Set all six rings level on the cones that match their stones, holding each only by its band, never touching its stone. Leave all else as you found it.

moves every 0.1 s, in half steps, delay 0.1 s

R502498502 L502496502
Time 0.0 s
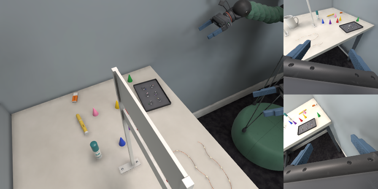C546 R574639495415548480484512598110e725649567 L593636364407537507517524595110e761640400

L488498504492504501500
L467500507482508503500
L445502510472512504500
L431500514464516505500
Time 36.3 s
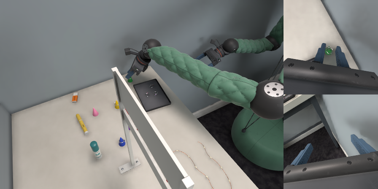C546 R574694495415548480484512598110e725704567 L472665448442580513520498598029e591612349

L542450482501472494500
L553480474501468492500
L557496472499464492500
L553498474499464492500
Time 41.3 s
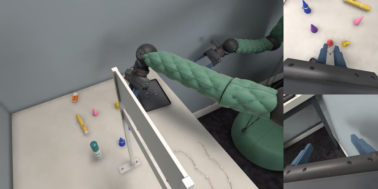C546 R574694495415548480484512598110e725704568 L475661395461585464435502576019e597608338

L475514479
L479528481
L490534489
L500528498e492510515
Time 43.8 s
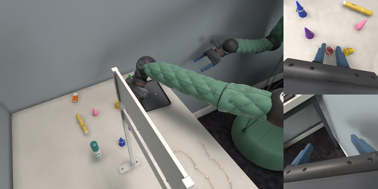C546 R574694495415548480484512598110e725704568 L470671392452576457435503576029e597611340

L502480500
L505462503500498500500
L518440514502492500500
L537432529504486499500
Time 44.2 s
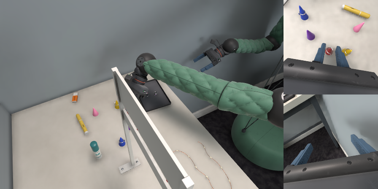C546 R574694495415548480484512598110e725704568 L472664393453576456433502574029e596609339

L562454550506476497500
L580484565507468495500
L587500572509466495500
L587504570509466495500e484518533
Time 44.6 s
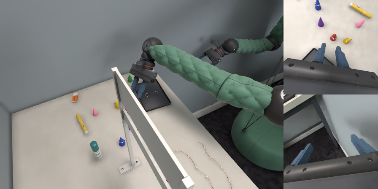C546 R574694495415548480484512598110e725704568 L487659405465580452419500559029e595611341

L585510571509466495500e480498529
L578520562507470495500e478490527
L559532548505476495500e481494525
L541538532503484495500e487508524
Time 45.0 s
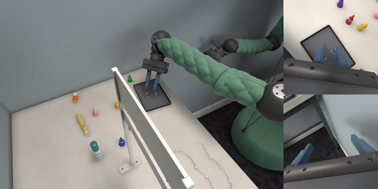C546 R574694495415548480484512598110e725704568 L503663418478584450408500540029e592609345

L523532519504490497500
L513522508
L507506503
hold
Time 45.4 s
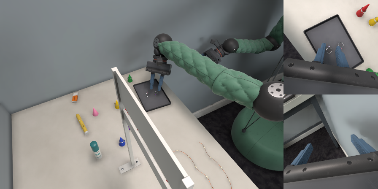C546 R574694495415548480484512598110e725704568 L506669420481585451407500536029e592611347

L502496502
hold
L502498502
L502506502500498500500
L502516500
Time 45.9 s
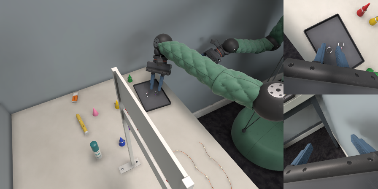C546 R574694495415548480484512598110e725704568 L506670420481585451407500536029e592612347

L502520502
L502518502
L502512502
L504506501
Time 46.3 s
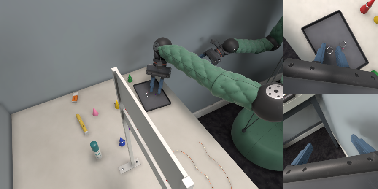C546 R574694495415548480484512598110e725704568 L506674420481585451406500535029e592614348

hold
hold
hold
L500496502500498500484
hold
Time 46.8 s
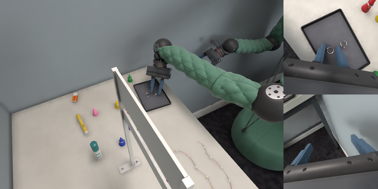C546 R574694495415548480484512598110e725704568 L506675420482585451406500535029e592614348

hold
hold
L504496499
hold
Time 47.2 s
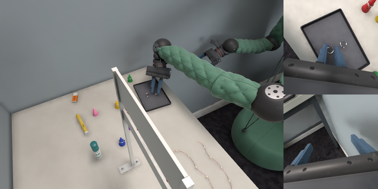C546 R574694495415548480484512598110e725704568 L506675420482585450406500535019e592614348

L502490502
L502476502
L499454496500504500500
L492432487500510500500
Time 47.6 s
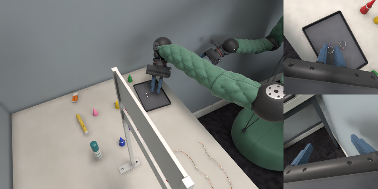C546 R574694495415548480484512598110e725704568 L505670420481585451407500536019e592612347

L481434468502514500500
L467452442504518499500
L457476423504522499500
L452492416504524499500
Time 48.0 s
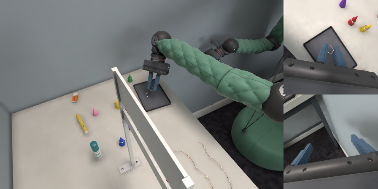C546 R574694495415548480484512598110e725704568 L498660408476586455412500548019e596606338

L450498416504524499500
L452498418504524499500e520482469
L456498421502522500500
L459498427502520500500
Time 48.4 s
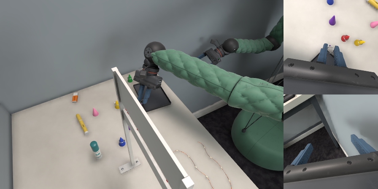C546 R574694495415548480484512598110e725704568 L487661390470588463422500563019e601601330

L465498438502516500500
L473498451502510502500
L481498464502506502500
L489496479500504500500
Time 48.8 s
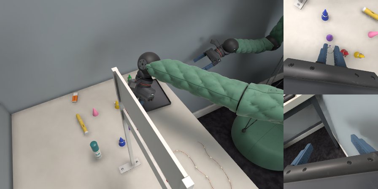C546 R574694495415548480484512598110e725704568 L480662378467588467428499569019e604600327

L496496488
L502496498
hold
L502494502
